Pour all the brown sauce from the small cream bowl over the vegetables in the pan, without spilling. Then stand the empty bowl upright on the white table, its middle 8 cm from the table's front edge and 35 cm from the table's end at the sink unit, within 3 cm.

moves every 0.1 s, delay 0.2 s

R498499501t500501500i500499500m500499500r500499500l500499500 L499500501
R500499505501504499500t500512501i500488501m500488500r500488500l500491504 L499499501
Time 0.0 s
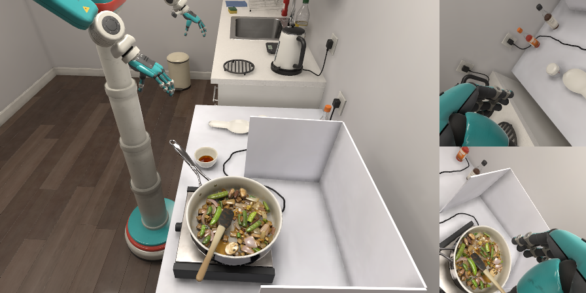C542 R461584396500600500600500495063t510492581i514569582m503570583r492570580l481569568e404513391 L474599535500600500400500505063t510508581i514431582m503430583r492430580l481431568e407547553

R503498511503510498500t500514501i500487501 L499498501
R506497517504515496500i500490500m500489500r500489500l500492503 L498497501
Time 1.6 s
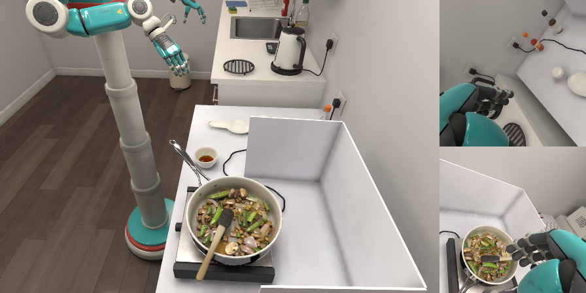C542 R473582423527595514558495419039t510506582i514556583m503555583r492556580l481557572e401550417 L474585535500600500400500505063t510508581i514431582m503430583r492430580l481431568e407544557

R507498519505518496500 L499488500
R507499519505518496500 L499489500
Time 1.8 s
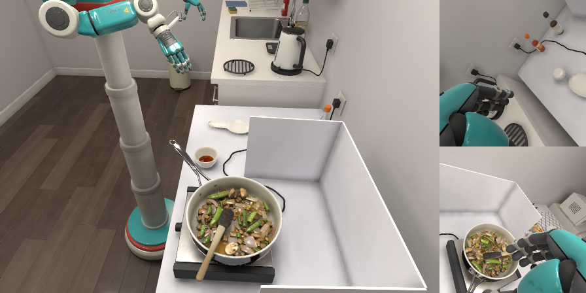C542 R476582427531594513547497412039t510506582i514556583m503555583r492556580l481557572e403553423 L474583536500600500400500505063t510508581i514431582m503430583r492430580l481431568e407543558

R507499519505518496500e516506525 L498490500
R507498519505518496500e519503518 L498492499
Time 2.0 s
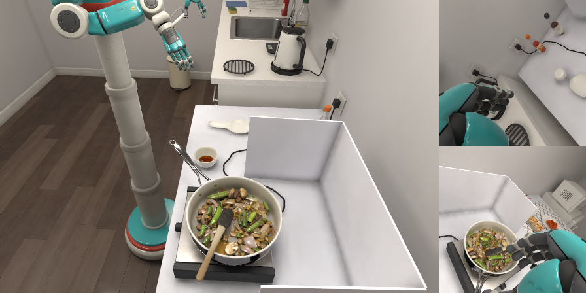C542 R477581431535593512535499406039t510506582i514556583m503555583r492556580l481557572e406555429 L474580536500600500400500505063t510508581i514431582m503430583r492430580l481431568e407542559

R507498518505518496500e521501512 L498493499
R507498517505518496500e521499510 L499494499
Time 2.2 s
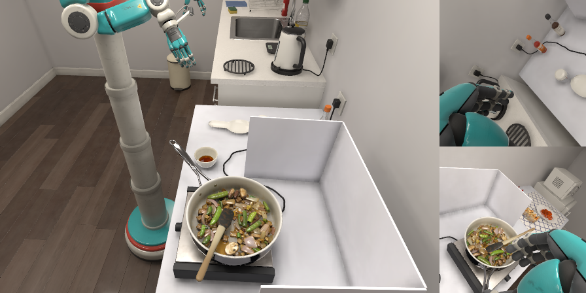C542 R479581435539591511522502403039t510506582i514556583m503555583r492556580l481557572e409557434 L474578536500600500400500505063t510508581i514431582m503430583r492430580l481431568e407541560

R507498516505517496500e520498511 L499496499
R505499511503512497500e514498509
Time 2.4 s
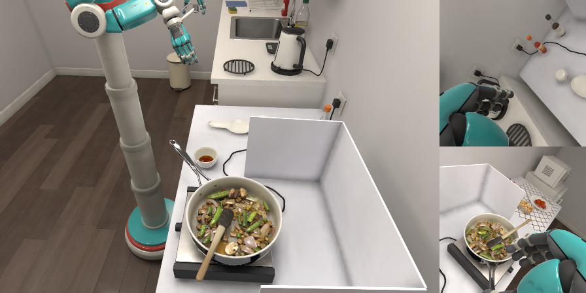C542 R481581439543590509509505401039t510506582i514556583m503555583r492556580l481557572e413557437 L474577536500600500400500505063t510508581i514431582m503430583r492430580l481431568e407541560

R501499505 L498498498
hold
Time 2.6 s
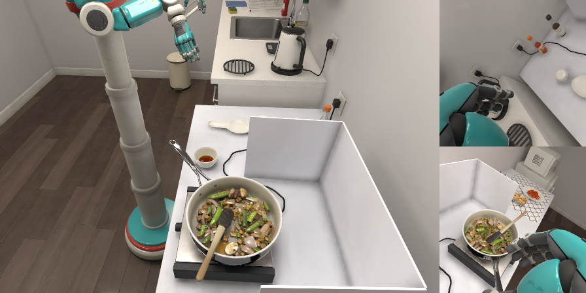C542 R483580442547588506498508400039t510506582i514556583m503555583r492556580l481557572e417557439 L474577536500600500400500505063t510508581i514431582m503430583r492430580l481431568e407540560

hold
L498500499
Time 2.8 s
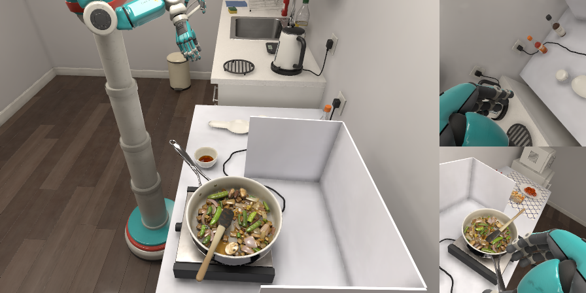C542 R484580443547588505495508400039t510506582i514556583m503555583r492556580l481557572e419556441 L474576536500600500400500505063t510508581i514431582m503430583r492430580l481431568e407540560

hold
hold
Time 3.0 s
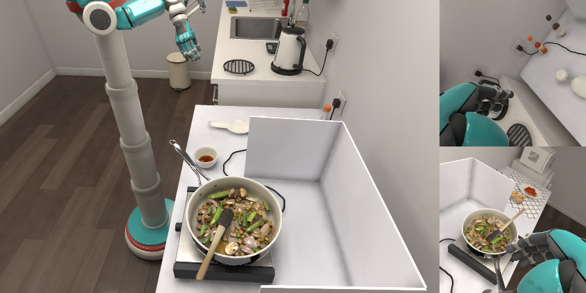C542 R483580443547588505496508400039t510506582i514556583m503555583r492556580l481557572e419556441 L474576536500600500400500505063t510508581i514431582m503430583r492430580l481431568e407540560

L499499499
R499500498 L498499498
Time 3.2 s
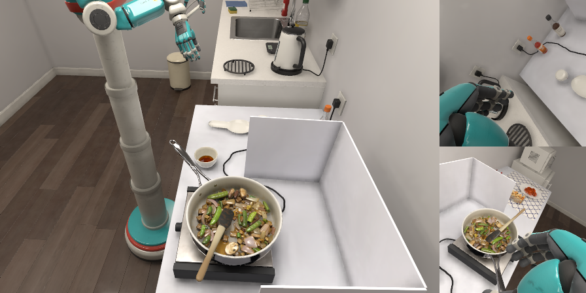C542 R483580443547588505496508400039t510506582i514556583m503555583r492556580l481557572e419556441 L474576536500600500400500505063t510508581i514431582m503430583r492430580l481431568e407540560

R498500497
L497499498
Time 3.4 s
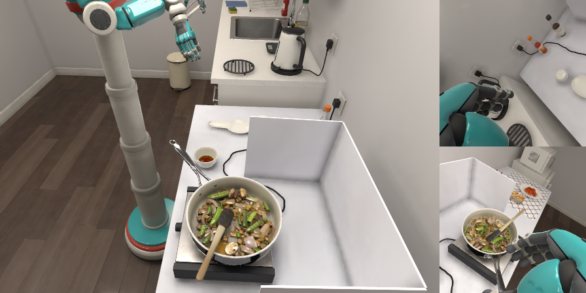C542 R483580443547588505496508400039t510506582i514556583m503555583r492556580l481557572e419556441 L474576536500600500400500505063t510508581i514431582m503430583r492430580l481431568e407540560

hold
hold
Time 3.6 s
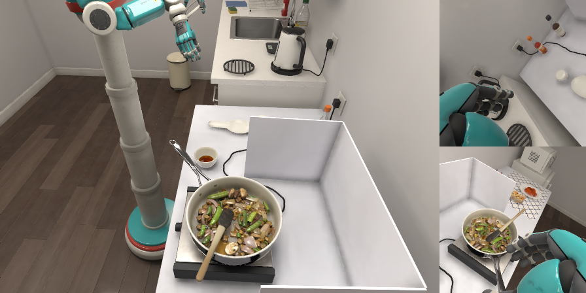C542 R483580443547588505496508400039t510506582i514556583m503555583r492556580l481557572e419556440 L474576536500600500400500505063t510508581i514431582m503430583r492430580l481431568e407540560

L499499499
hold
